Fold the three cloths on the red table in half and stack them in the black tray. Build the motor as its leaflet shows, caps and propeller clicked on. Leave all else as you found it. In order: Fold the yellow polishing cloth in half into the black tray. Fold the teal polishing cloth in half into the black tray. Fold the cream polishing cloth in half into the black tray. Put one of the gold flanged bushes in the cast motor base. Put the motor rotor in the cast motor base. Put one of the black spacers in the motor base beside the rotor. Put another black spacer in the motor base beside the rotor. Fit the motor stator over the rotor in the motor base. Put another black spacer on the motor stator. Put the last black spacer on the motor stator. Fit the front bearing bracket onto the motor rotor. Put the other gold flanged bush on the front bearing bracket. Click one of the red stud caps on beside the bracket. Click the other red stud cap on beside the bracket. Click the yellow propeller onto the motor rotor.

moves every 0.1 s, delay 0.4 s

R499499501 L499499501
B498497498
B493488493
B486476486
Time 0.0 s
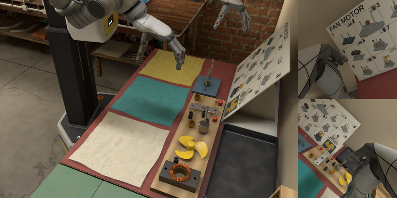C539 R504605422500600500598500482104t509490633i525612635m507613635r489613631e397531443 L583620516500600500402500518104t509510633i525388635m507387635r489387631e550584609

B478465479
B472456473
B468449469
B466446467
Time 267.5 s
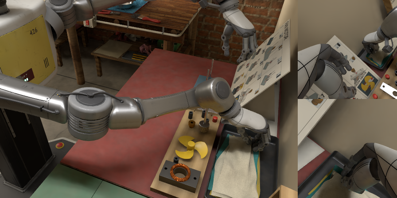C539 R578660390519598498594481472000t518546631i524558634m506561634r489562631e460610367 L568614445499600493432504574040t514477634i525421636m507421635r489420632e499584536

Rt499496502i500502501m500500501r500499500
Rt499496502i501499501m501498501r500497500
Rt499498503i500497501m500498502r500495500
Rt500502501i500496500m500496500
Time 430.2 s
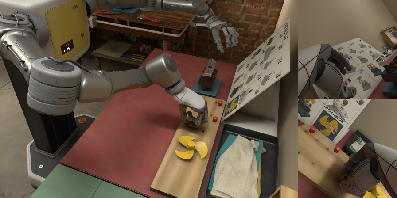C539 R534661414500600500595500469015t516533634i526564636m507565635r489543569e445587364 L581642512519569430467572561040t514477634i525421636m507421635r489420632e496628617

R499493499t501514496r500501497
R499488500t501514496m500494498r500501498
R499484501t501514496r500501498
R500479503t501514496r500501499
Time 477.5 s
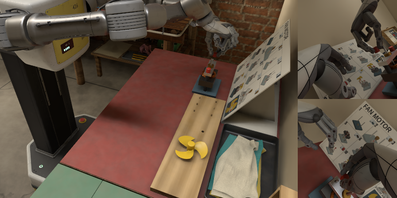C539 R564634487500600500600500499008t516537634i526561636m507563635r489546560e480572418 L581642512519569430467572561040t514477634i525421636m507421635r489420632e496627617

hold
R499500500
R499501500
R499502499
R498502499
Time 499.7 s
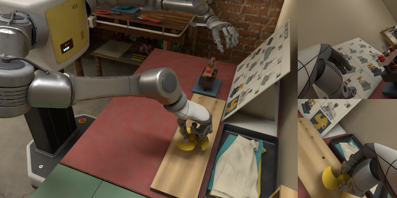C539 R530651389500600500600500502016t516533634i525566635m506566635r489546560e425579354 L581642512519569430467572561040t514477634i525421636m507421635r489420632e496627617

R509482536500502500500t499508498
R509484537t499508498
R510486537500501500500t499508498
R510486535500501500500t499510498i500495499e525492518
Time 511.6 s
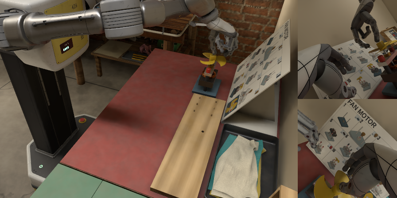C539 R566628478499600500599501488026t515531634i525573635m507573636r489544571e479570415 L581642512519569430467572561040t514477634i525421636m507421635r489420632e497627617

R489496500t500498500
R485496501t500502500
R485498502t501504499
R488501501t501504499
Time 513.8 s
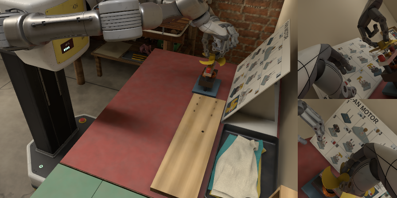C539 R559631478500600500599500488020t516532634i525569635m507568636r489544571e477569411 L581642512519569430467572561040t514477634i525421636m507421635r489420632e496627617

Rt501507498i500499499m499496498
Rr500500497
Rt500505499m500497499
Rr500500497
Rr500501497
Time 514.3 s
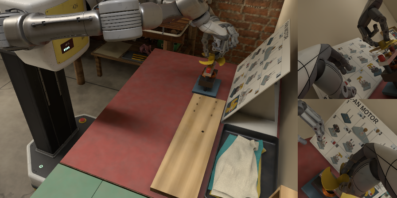C539 R559631478500600500599500488019t515530635i526565636m507566636r489544571e477569411 L581642512519569430467572561040t514477634i525421636m507421635r489420632e496627617

hold
hold
R498498500
R498497500
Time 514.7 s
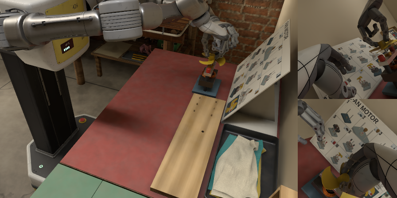C539 R559631478500600500599500488017t516532634i526565635m507565635r489544568e477569411 L581642512519569430467572561040t514477634i525421636m507421635r489420632e496627617

R498496499
R499496499
hold
hold
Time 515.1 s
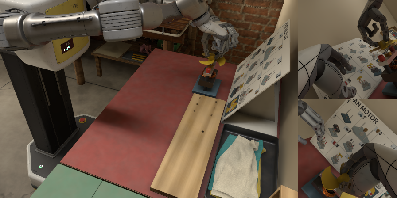C539 R559631478500600500599500488018t515532634i526565635m507565636r489545566e477569411 L581642512519569430467572561040t514477634i525421636m507421635r489420632e496627617

Rt500505499
Ri499498500m499496499r500500499
Rt500506499
R498499500t500506499i499497499
R498500500t500506499r500500499
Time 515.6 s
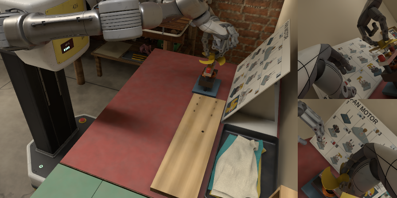C539 R559631478500600500599500488018t515532634i526565635m507565636r489545566e477569411 L581642512519569430467572561040t514477634i525421636m507421635r489420632e496627617

R499501499t500506499
R499501499
Rt500505499i500498500
Rt500504499m500497499
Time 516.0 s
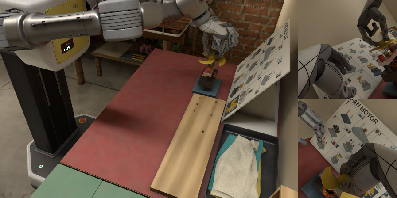C539 R559631478500600500599500488017t515532634i525565635m506565636r489545565e477569411 L581642512519569430467572561040t514477634i525421636m507421635r489420632e496627617

Rt500504499r500500501
Rt500504499
Rt500504499i500499499m500498499
Rt500501500i500499500m500499500
Rt500499500i500501500m500501500r500500499
hold
Rt500499500i500502500m500501500
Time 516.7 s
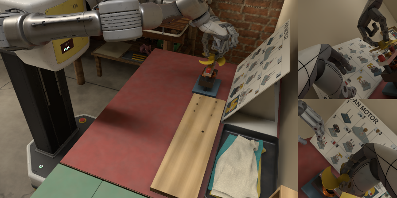C539 R559631478500600500599500488017t515532634i526565635m506565636r489545565e477569411 L581642512519569430467572561040t514477634i525421636m507421635r489420632e496627617

Rt500499500m500502500
Rt500498500i500503500m500503500
Rm500502500
Rt500499500
Rt500497500i500505500m500504500r500500501
R499498499t500501500i500502500r500499503
R499496500t500497500i500505500m500506500r500499504
R499494500t500501500i500501500m500502500r500499505
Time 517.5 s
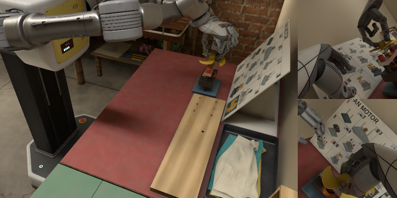C539 R559632478500600500599500488024t515529635i526569635m506568636r489545564e477569411 L581642512519569430467572561040t514477634i525421636m507421635r489420632e496627617

R498492500t500497499i500504500m500504499e500494504
R498489499t500500499i500501500m500501499r500500503
R498487499t499497500i500504500m500504500
R499486499t500498500i500502500m500502500
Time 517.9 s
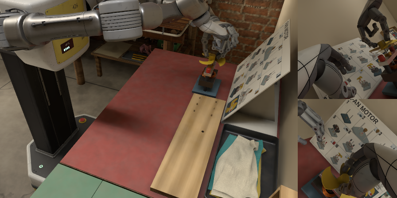C539 R559631478500600500599500488028t515528635i526572635m506572636r489544567e477569411 L581642512519569430467572561040t514477634i525421636m507421635r489420632e496627617

R499487500t499495500i500505500m500505500
R499490500i500504500
R498494500
hold
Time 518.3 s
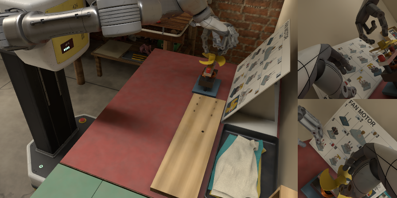C539 R559627478500600500599500488034t514526634i526576635m507576635r489544571e477566411 L581642512519569430467572561040t514477634i525421636m507421635r489420632e496627617

hold
R499499499
hold
hold
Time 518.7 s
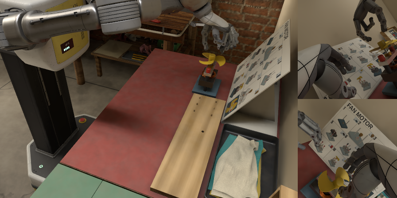C539 R559624478500600500599500488043t514522634i526580635m507580635r489544571e476564412 L581642512519569430467572561040t514477634i525421636m507421635r489420632e496627617

R496495499500501499500t500497500i500502500m500502500 L497495502t500502500i500498500m500498500r500498500
R493491497t500498500 L494490504i500499500m500499500r500499500
R489485495500502498500t499495500i500505500m500505500 L491484508t499505500i500496500m500495500r500496500
R485481493500502497500t500499500i500501500m500501500 L489479510t500501500i500499500m500499500r500499500
R481479492499503495500t499496500i500504500m500504500 L486476513t499504500i500496500m500496500r500496500
R477481490499503495500t500499500i500501500m500501500 L484477514500501500500t500501500i500499500m500499500r500499500
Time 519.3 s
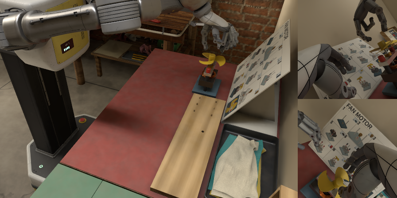C539 R559623478500600500599500488044t514521634i526581635m507581635r489544571e476564411 L581642513519569430467572561040t514477634i525421636m507421635r489420632e496627617

R474483489499504495500t499495500i500505500m500505500e487486485 L484477514t499504500i500496500m500496500r500496500
R472484487499504496500t500499500i500501500m500501500e486484486 L484478513t500501500i500499500m500499500r500499500
R471485486499504496500t499496500i500504500m500504500 L484479512t499504500i500496500m500496500r500496500
R469486485499504496500t500499500i500501500m500501500 L484480512t500501500i500499500m500499500r500499500
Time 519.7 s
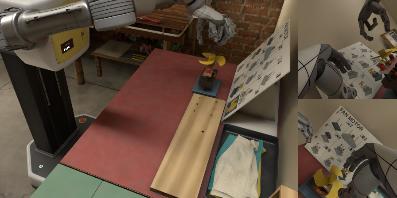C539 R553615475506600499599494484052t513517634i526585635m507585635r489544571e473560407 L576633518519569430467572561048t513481634i525417636m507417635r489416632e493621622

R468487485498504495500t499495500i500504500m500504500 L483482512t499504500i500496500m500496500r500496500
R466489485498504495500t500499500i500501500m500501500 L483483512t500501500i500499500m500499500r500499500e487487511
R465491484498504496500t499496500i500504500m500504500 L483485511t499504500i500496500m500496500r500496500e487489510
R464492483499504496500t500499500i500501500m500501500 L484486510t500501500i500499500m500499500r500499500e488489509
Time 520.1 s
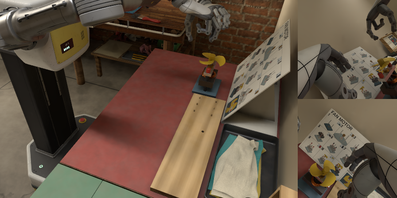C539 R544610471512599498597488480057t513514634i526588635m507588635r489544571e466553400 L571626523518569430467572561052t513483634i525415636m507415635r489414632e487615628

R466494483499503497500t499496500i500504500m500504500 L485489509t499504500i500496500m500496500r500496500
R470497485499503497500t500499500i500501500m500501500 L487491507t500501500i500499500m500499500r500499500
R477498489499502498500t499496500i500504500m500504500e490493492 L490494504t499505500i500496500m500496500r500496500
R484499493499502499500t499494500i500506500m500507500 L494497503t499507500i500493500m500494500r500493500
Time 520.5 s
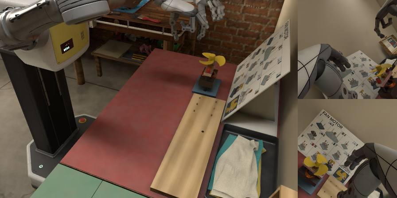C539 R529605464520598494594479474065t512511634i526591635m507591635r489544571e459549392 L563618528518568429467572561060t512487634i525411636m507411635r489410632e481609634

R491499496t498490500i500510500m500510500 L497498501t498510500i500490500m500490500r500490500
Rt498489500i500511500m500511500 Lt498511500i500489500m500489500r500489500
Rt498490500i500509500m500509500 Lt498511500i500489500m499489500r500489500
L498499500m499492500
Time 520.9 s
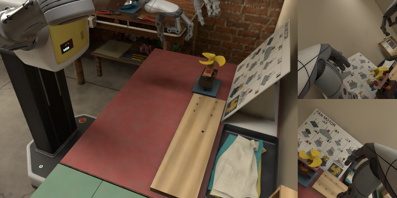C539 R518603458525597493592474471071t512507634i526595635m507595635r489544571e452547386 L559615531518569430467572561066t512490634i525408636m507408635r489407632e476605637

Lt499504499
Lm500498500
hold
hold
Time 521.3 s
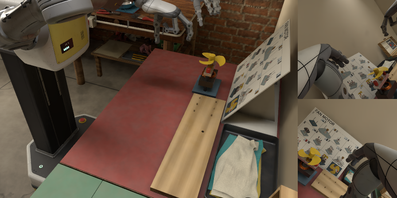C539 R517604458525597492592474470097t509494634i526608635m507607635r489544571e451546385 L559615531518569429467572561095t510504634i525393636m507394636r488393632e476605637

hold
hold
hold
hold
